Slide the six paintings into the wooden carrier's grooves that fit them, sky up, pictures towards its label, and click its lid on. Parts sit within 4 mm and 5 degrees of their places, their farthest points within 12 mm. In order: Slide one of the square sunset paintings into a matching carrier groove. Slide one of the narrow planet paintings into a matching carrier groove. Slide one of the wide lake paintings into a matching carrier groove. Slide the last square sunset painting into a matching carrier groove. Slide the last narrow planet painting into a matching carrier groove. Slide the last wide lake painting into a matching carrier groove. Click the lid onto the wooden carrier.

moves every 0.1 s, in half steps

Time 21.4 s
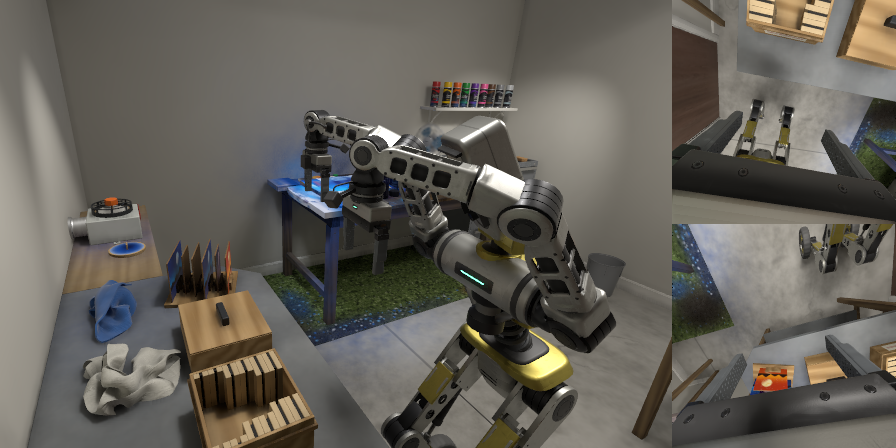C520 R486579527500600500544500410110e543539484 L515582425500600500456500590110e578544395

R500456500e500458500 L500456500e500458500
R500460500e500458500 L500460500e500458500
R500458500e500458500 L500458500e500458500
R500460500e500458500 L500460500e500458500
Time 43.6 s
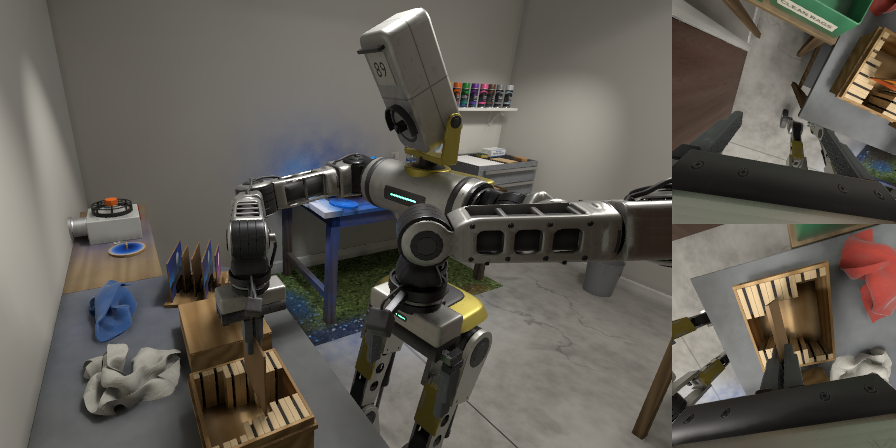C520 R465615391500600499412500452004e454565462 L525594351500600500438500578110e596533347

R500510500
R500506500
hold
hold
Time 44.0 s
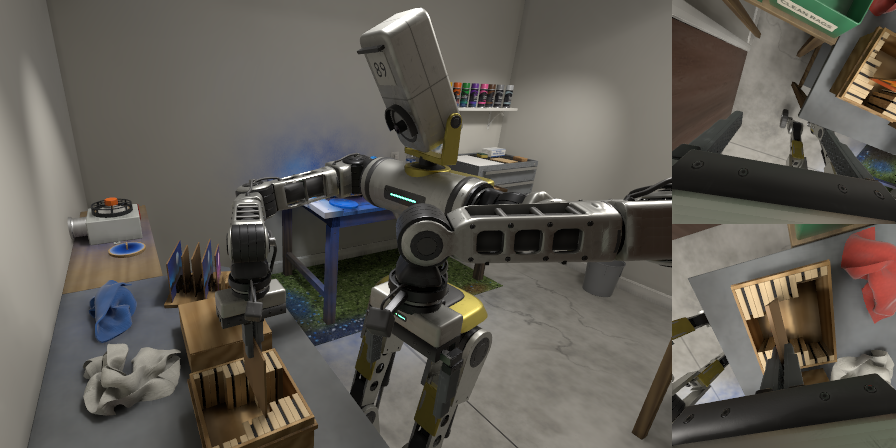C520 R465617391500600499412500452004e454566462 L525594351500600500438500578110e596533347

R500512500
R500528500
R500550500
R500562500
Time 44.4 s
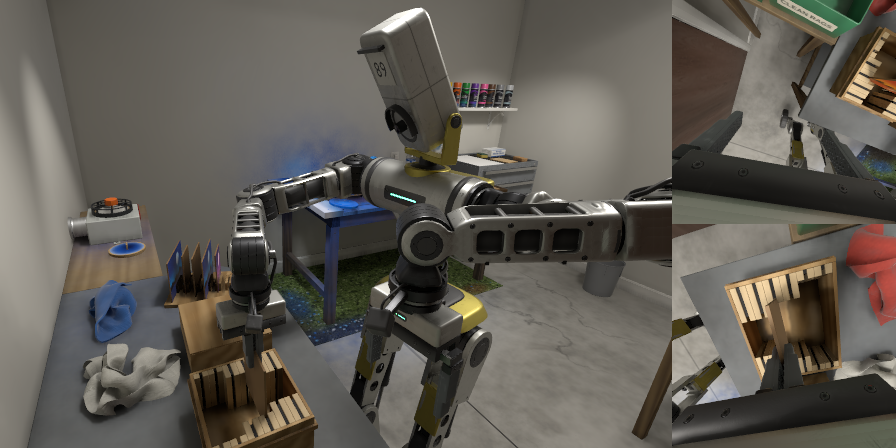C520 R465624391500600500412500452004e454569462 L525594351500600500438500578110e596533347

R500566500
R500558500
R500542500
R502524500
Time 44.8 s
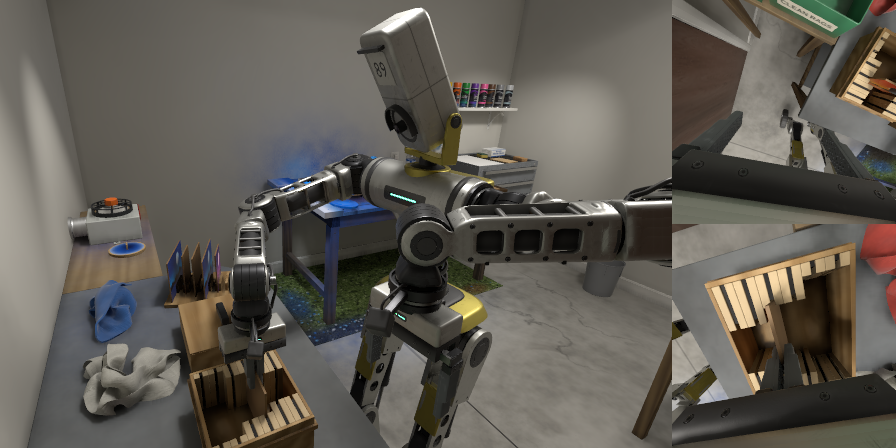C520 R465634391500600500412500452004e456575463 L525594351500600500438500578110e596533347

R500510500
R500504500
hold
hold
R500500500500500500512
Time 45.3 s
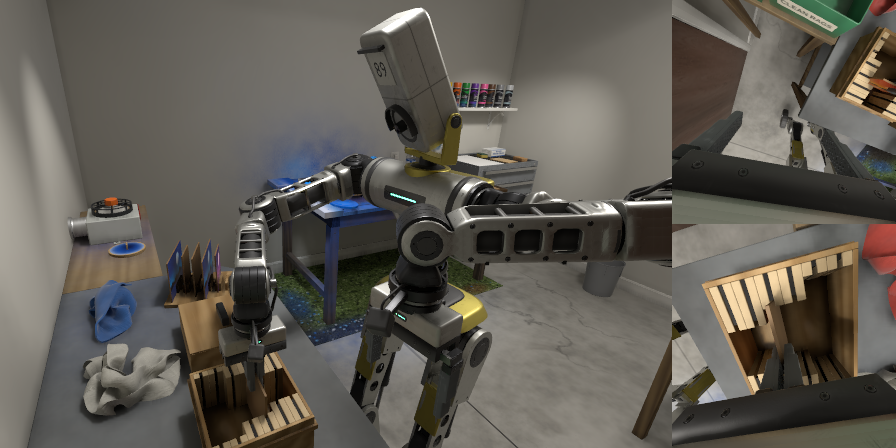C520 R465636391500600500412500452004e456575463 L525594351500600500438500578110e596533347

hold
hold
hold
R500494500
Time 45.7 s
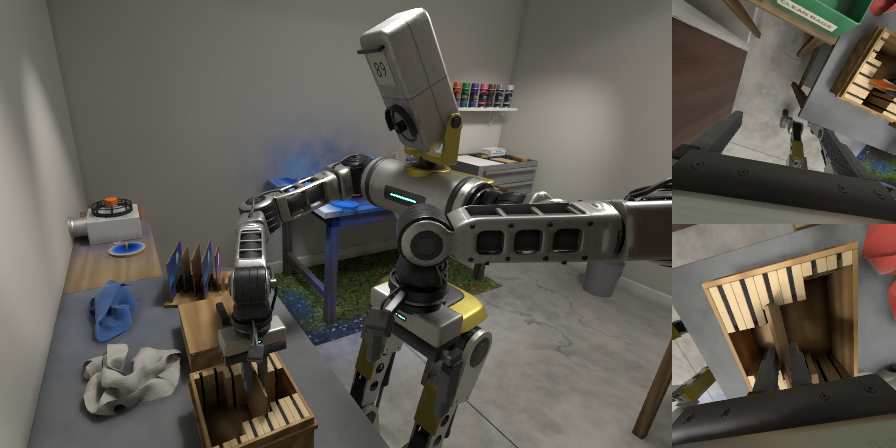C520 R465636391500600500412500452016e456575462 L525594351500600500438500578110e596533347

R500480500
R498458504
R495432510
R488424529500502500500
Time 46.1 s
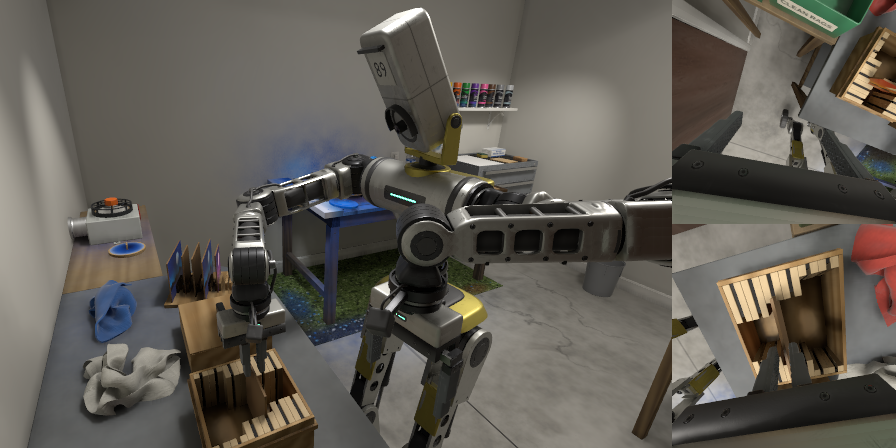C520 R464625392500600499412500452016e454571464 L525594351500600500438500578110e596533347

R475438559502504500500
R463462584502506500500
R457486598500508500500
R456500602500508498500
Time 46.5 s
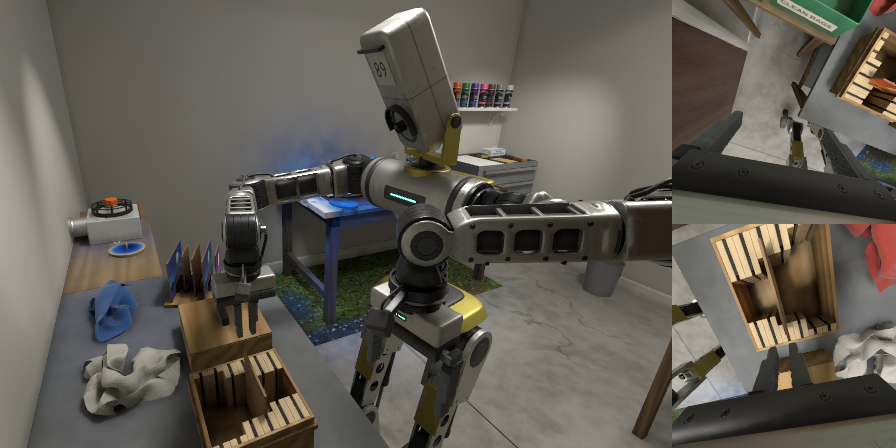C520 R456618410499600499410499457016e446567479 L525594351500600500438500578110e596533347

R456504602502508498500
R456504600502508500500
R456504602500506500500
R456504602500506500500
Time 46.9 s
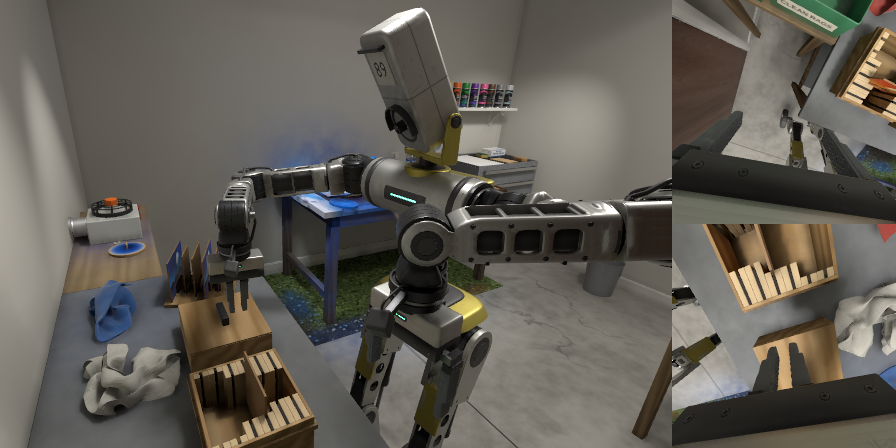C520 R448619429500600499408499461016e441568501 L525594351500600500438500578110e596533347

R456504602502508500500
R456504600502508500500
R456504600500508500500
R456504602500508500500
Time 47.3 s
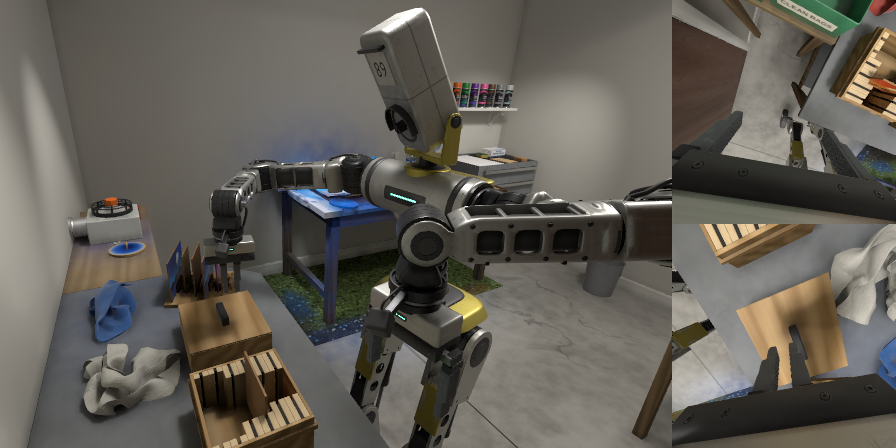C520 R438620454500600499406499467016e444567523 L525594351500600500438500578110e596533347

R456502602502506500500
R456502600502506500500
R456504600500508500500
R456504602500508500500
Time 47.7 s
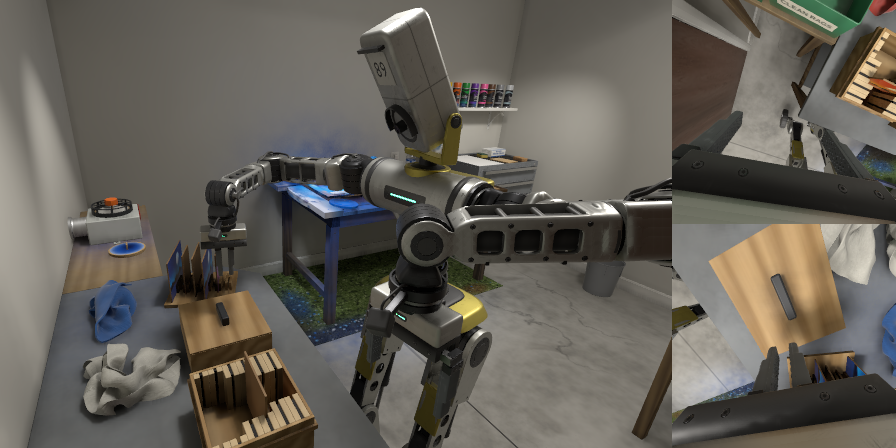C520 R430620472500600500404499471016e451564542 L525594351500600500438500578110e596533347

R456502602500508500500
R456504602502506500500
R456504600502506500500
R456504600500508500500
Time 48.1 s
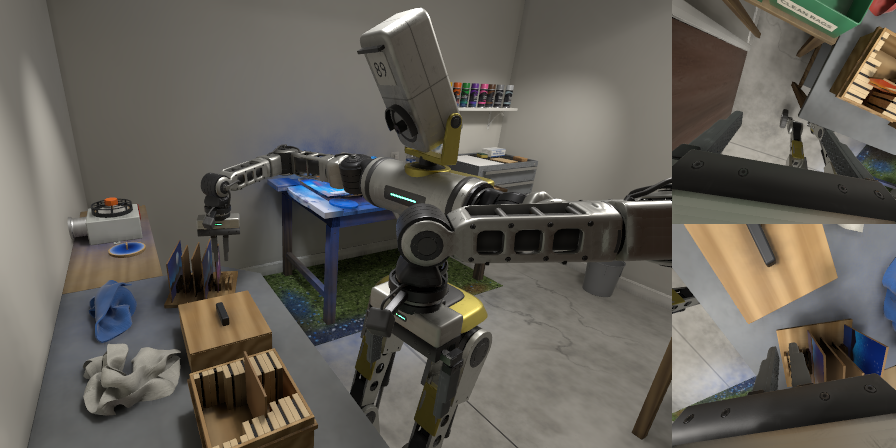C520 R420621497500600500403500477016e460560554 L525594351500600500438500578110e596533347

R456502602500508500500
R459502598500508500500
R461502590500506500500
R468502572500504500500
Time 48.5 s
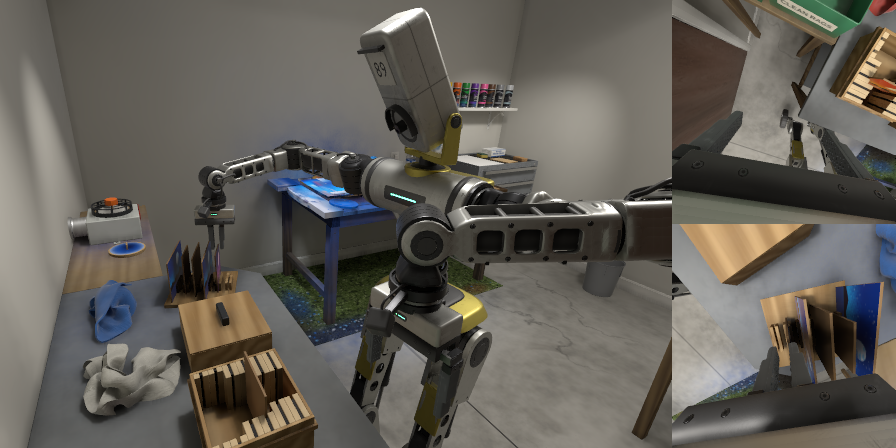C520 R411622517500600500402500482016e467557561 L525594351500600500438500578110e596533347

R477502549502504500500
R488502527
R495500512
hold
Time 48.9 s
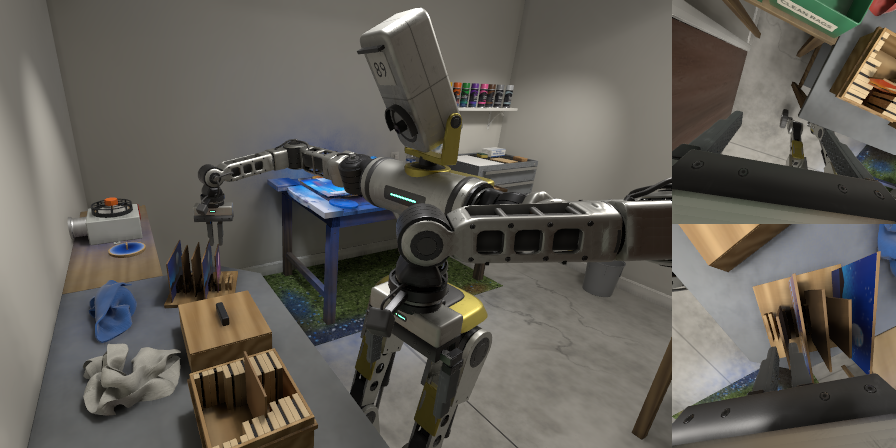C520 R409622522500600500401500483016e468556562 L525594351500600500438500578110e596533347

hold
hold
R500510498
R498522498
R498536500
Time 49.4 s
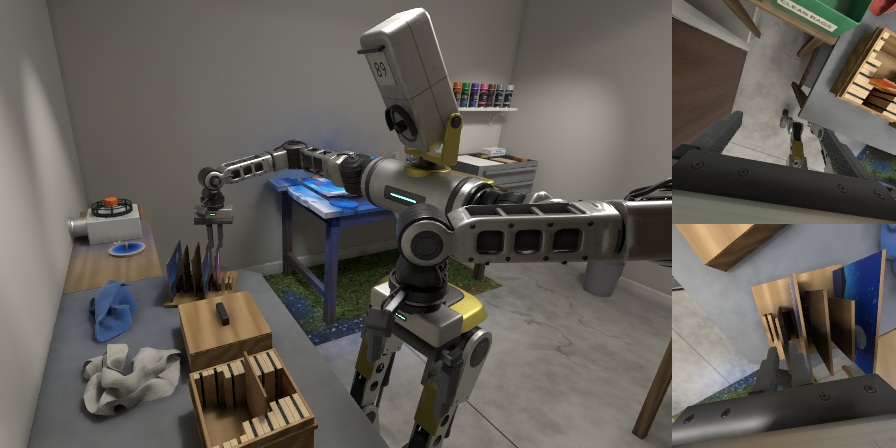C520 R409625522500600500401500483016e468557562 L525594351500600500438500578110e596533347

R500544502
R502544502
R500538500
R500528498
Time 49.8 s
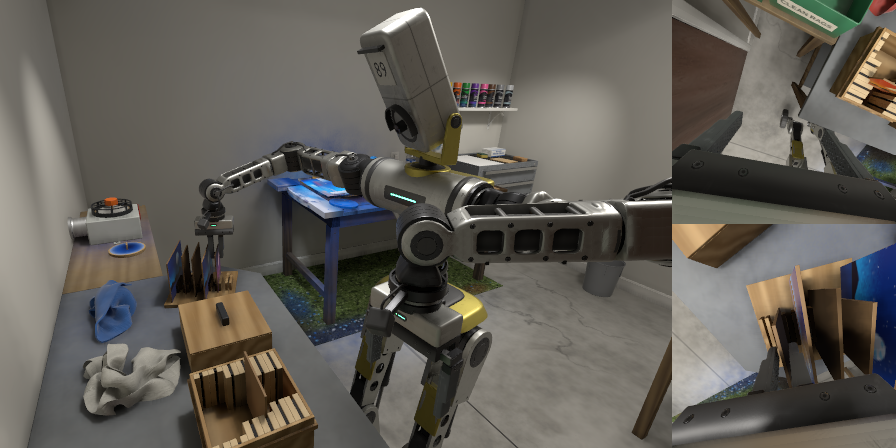C520 R409634522500600500401500483016e467558560 L525594351500600500438500578110e596533347

R500516498
R500506500
hold
hold
R500500500498500500485
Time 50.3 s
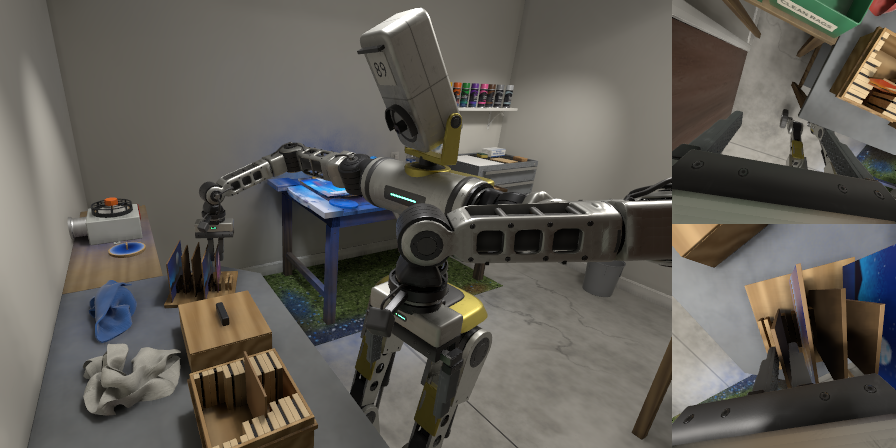C520 R409635522500600500401500483016e466558560 L525594351500600500438500578110e596533347

hold
hold
hold
hold
hold
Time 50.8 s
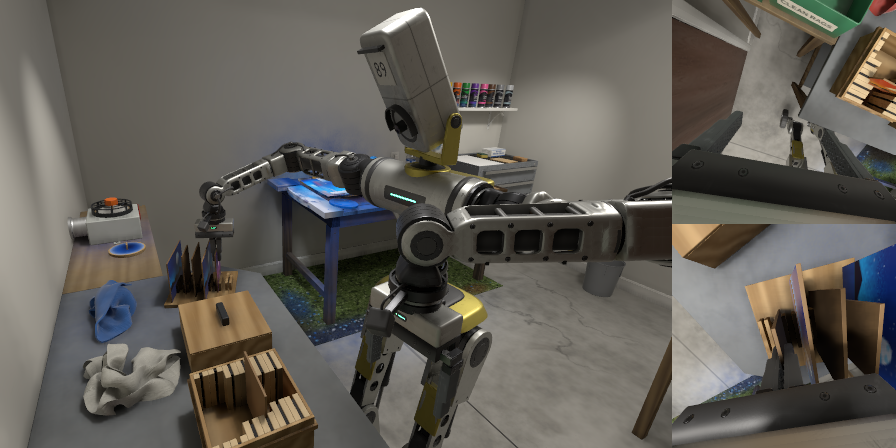C520 R409635522500600500401500483004e466558560 L525594351500600500438500578110e596533347

R500486500
R500470500
R500442500
R500420500
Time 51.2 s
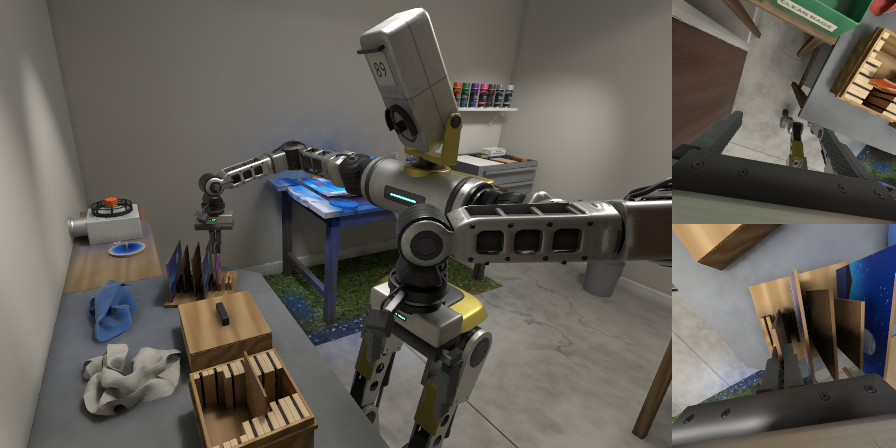C520 R409626522500600500401500483004e467557561 L525594351500600500438500578110e596533347

R500400500
R502394498
R507394486
R516402473
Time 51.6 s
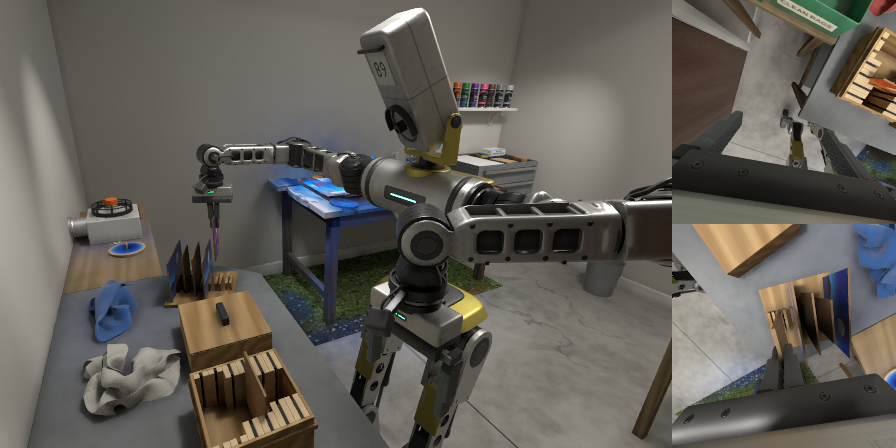C520 R410604520500600499401500483004e469555562 L525594351500600500438500578110e596533347

R529426446502496500500
R542454422500492500500
R551480409500492498500
R553494405500492498500
